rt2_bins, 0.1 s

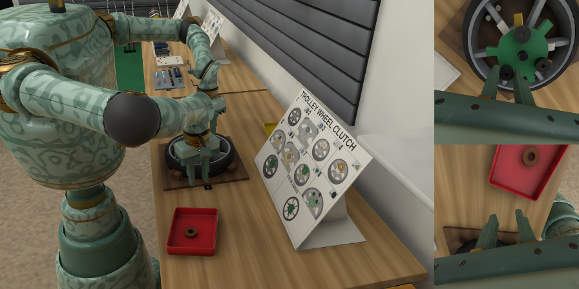R 400 -128 101, 0 0 -100, -82 -57 0, 30. L 409 131 114, 1 0 -100, -80 60 0, 24. Base. Camera 504 -908 679, -6 86 -51, 100 6 -1

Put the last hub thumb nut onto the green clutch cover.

0 128 128 128 128 128 128 185 128 128 126 128 128 128 254 128 128 128
